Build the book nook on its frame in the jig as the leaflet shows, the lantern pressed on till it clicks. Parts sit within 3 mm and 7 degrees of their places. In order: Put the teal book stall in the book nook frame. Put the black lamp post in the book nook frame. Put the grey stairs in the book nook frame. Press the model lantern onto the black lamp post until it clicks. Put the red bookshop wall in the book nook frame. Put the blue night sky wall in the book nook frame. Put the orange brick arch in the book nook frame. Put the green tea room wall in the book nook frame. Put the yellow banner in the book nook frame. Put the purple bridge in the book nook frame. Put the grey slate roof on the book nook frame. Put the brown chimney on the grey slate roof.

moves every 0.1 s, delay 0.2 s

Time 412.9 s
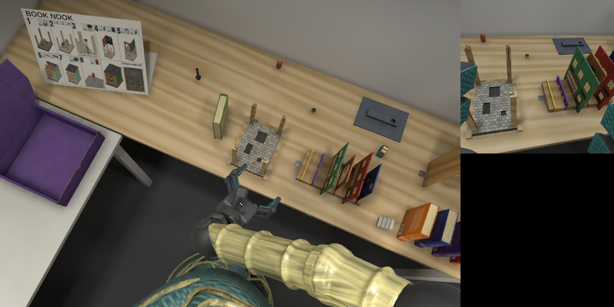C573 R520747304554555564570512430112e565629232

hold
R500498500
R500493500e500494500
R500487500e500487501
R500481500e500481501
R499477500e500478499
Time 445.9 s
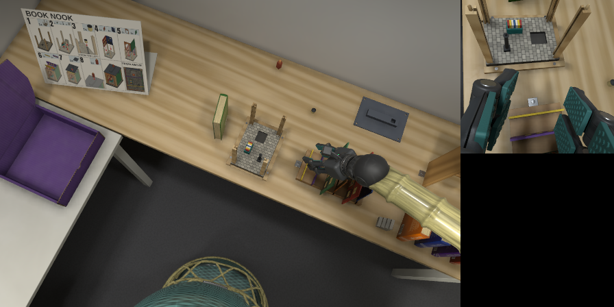C573 R571776330468584543580500559053e662688218

R526499483498530499500
R527499483498530499500
R526500484498531499500
R526500484498531499500
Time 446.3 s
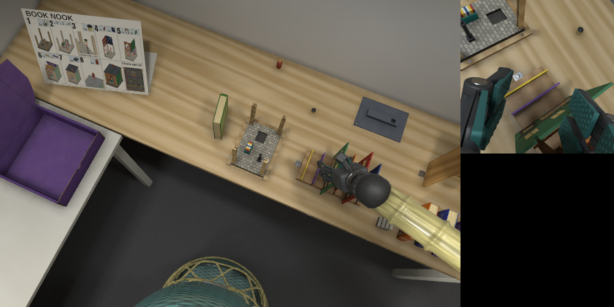C573 R582776323489585551598501519058e664692207

R527500484498530499500
R527500483497530499500
R526501482497530500500
R526501483498530500500
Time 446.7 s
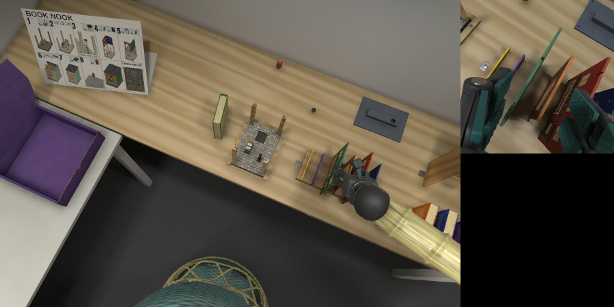C573 R594775316513586549597500474058e665694202

R527500482497531500500
R527500482497531500500
R526500482498531500500
R526500482498531500500
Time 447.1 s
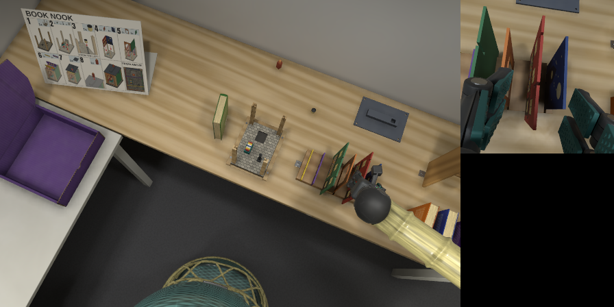C573 R605775308531588537576501435058e665694200

R526500482498530501500
R525500483498530501500e501503497
R526499483498531501500e500505498
R526500482498531501500e500501497
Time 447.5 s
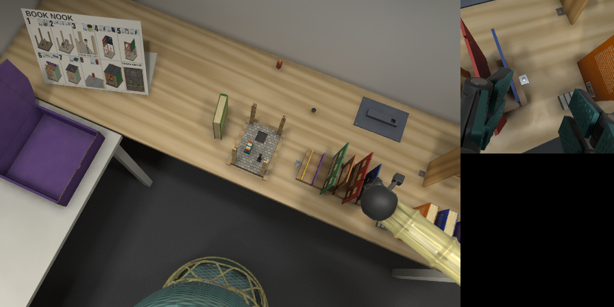C573 R617775300542589519540501408058e665695198

R526500482498530501500e500500495
R525500482499530502500e500502491
R523502483499529502500
R522507484499527501500
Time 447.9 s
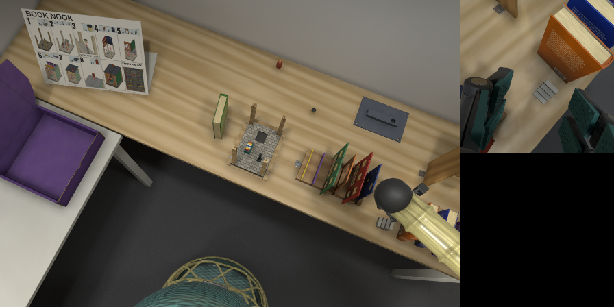C573 R627775293544590501502500400058e665696196

R518519487499522501500
R513533490499517501500
R507547494500510500500
R503557497500505500500
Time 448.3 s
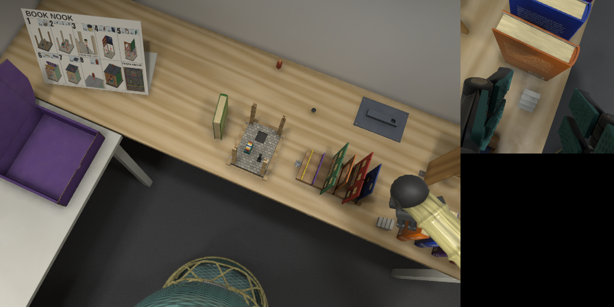C573 R636783286539591484463500407058e665698193

R501555499
R499548500
R498534500
R498521500
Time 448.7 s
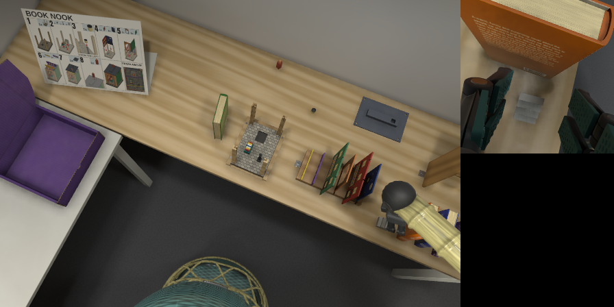C573 R637804286539590482458499409058e665701199

R499509500e499506500
hold
hold
R499500500
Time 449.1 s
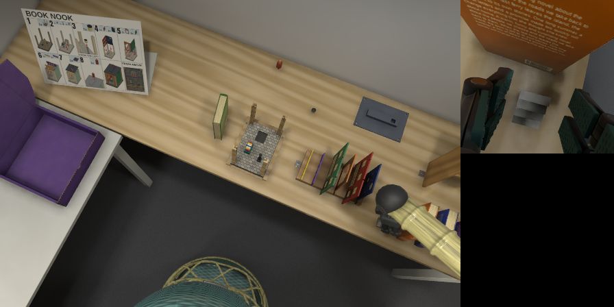C573 R637812286539591482459500409058e665704203

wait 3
R499499500
hold
hold
R499502500
R499506500
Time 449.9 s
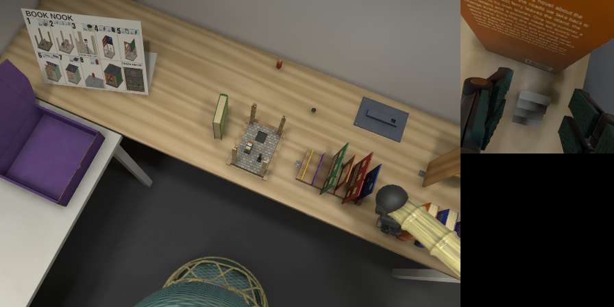C573 R637812286538591482459500409058e665704203

R499511500
R500514500
R500516500
R499516500500499500500
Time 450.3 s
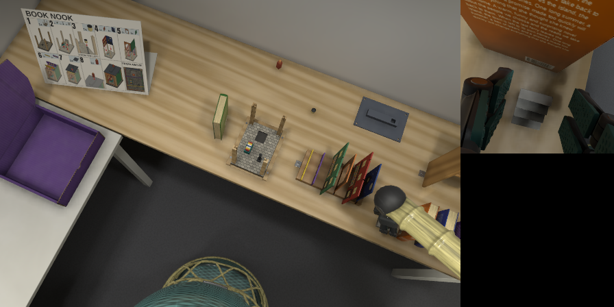C573 R637816286539591482459500409058e665704204

R499512500
R499507501
R499503500
hold
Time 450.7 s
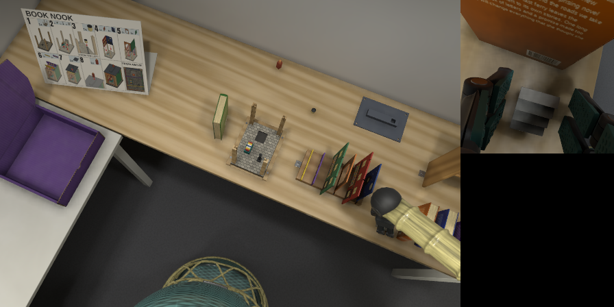C573 R637822286539590482460499409058e664706207

hold
R500499500500500500460
R500499500500500500460
R499500500500500500460
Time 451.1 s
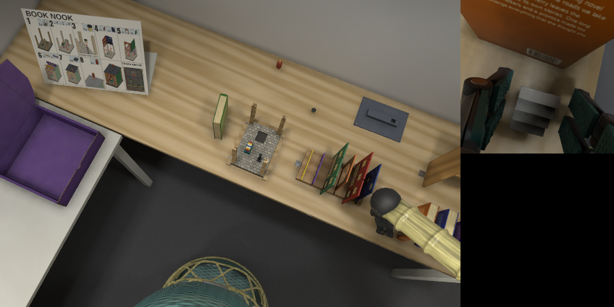C573 R637823286539591482460499409058e664706208

R499500500500500500460
R499500500500500500490
R499500500500500500490
R500500500500500500490
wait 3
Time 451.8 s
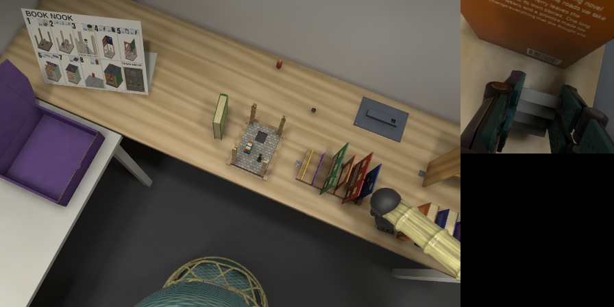C573 R637823286539591483460500409035e664706207

hold
R499497500
R498492501
R495483502
R491474504
R486463507
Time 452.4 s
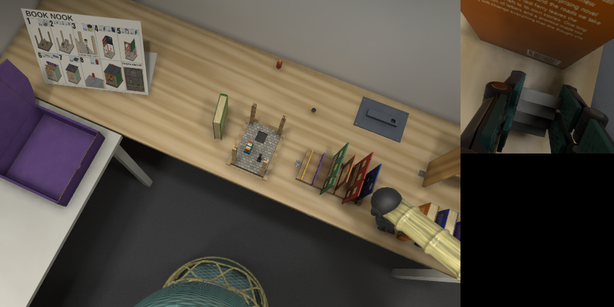C573 R637821286539591483460500408035e665706207

R483454509499501499500
R480448511e500489504
R477444512
R475442513
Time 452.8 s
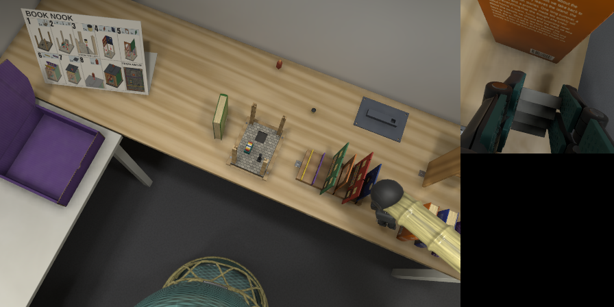C573 R629801290539590482459500409035e665700206

R474443513
R472451516499497499500
R468459519499493499500
R463472524500488500500e492487536
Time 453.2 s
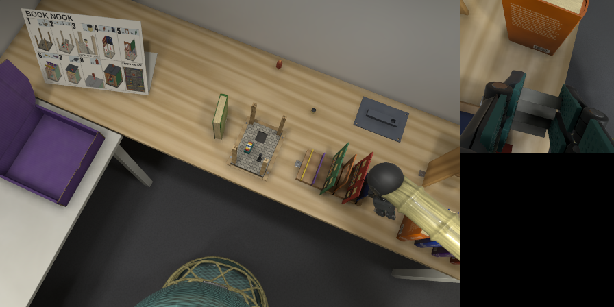C573 R620780295539590483460500409035e664695210

R458484527500484500500e489490544
R453495531499479500500e487491550
R449503534500475500500e482492555
R446508535500474501500e480495554
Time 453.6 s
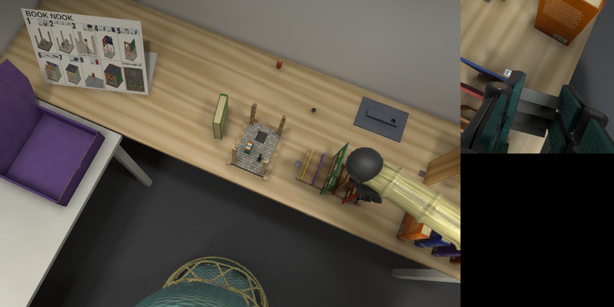C573 R601769307543590492483499401035e659688231

R446509535500474501500e479497552
R447509534501473501500
R446509535501472501500
R445510535501472501500
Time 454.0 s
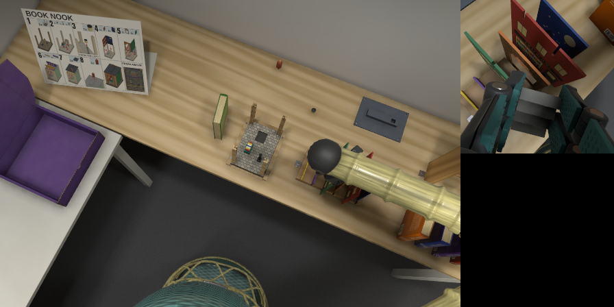C573 R579773322543590508522499402035e650686255

R446509535501473501500e472502542
R446508535500473501500e471504540
R447509534500473501500
R447510535501473501500
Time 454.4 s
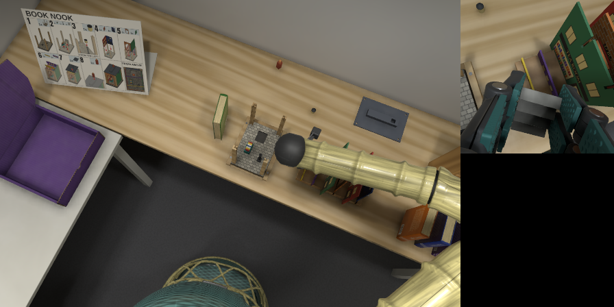C573 R555777338536590524559498419035e637686275

R449512534501474501500
R457517533501477501500
R467525531501482501500
R479534529501487501500e482523518
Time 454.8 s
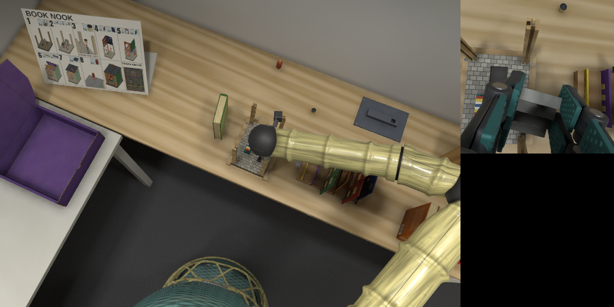C573 R534783353525590535584498446035e623687289

R489542526501491501500e489528512
R499547522501495501500e492531508
R505548519
R507541515
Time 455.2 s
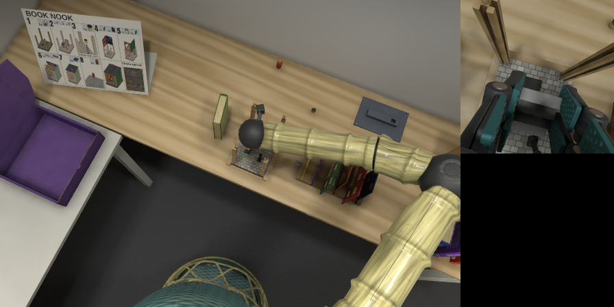C573 R528797363519591538591499458035e618695295

R506531511
R504521505
R502511502
R501505501
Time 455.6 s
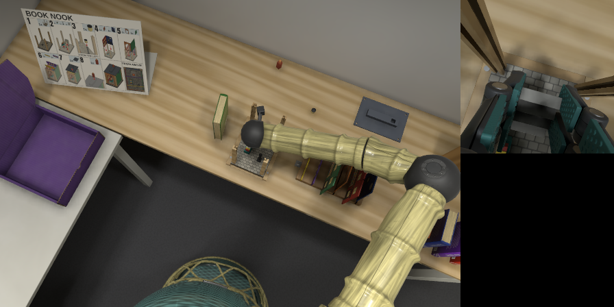C573 R530813369519590538591499459035e614706298

hold
hold
hold
hold
hold
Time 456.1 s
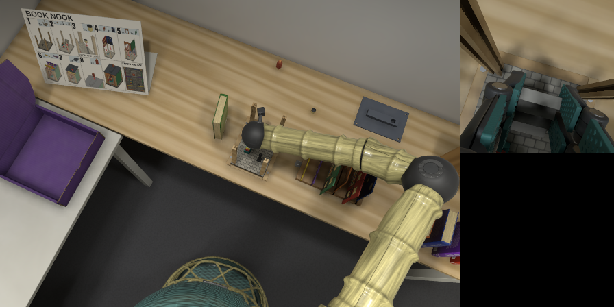C573 R530815369518590539591499459035e614707298

R501499500
hold
R500500500500499500500
hold
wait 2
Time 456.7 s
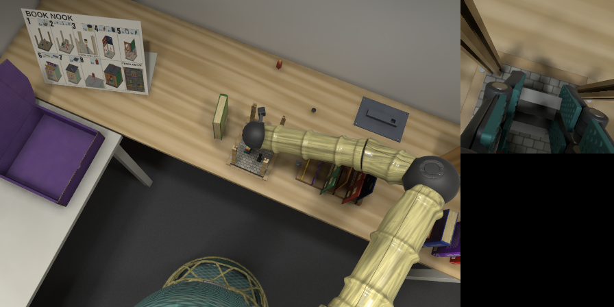C573 R531815369518590539591499459035e614707298

R500501500
R501503500499500500500
R501505500
R500504500
R499504499
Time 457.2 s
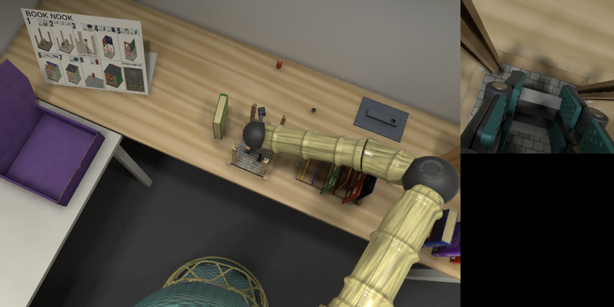C573 R531817369518591538591499459035e614708298

R499504500
R500504500
R500504500
R500505500
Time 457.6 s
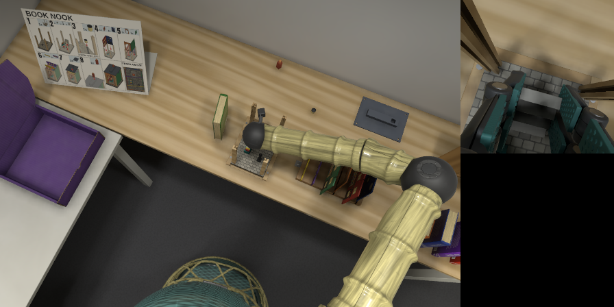C573 R531818369518591538591499459035e614709298

R500504500
R500502500
R500500500
hold
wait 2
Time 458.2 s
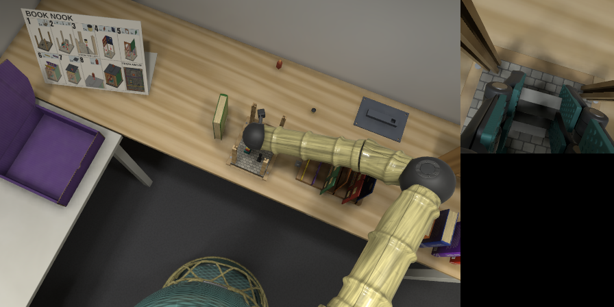C573 R531820369518591538591499459035e614710298

hold
hold
R500500500500500500511
hold
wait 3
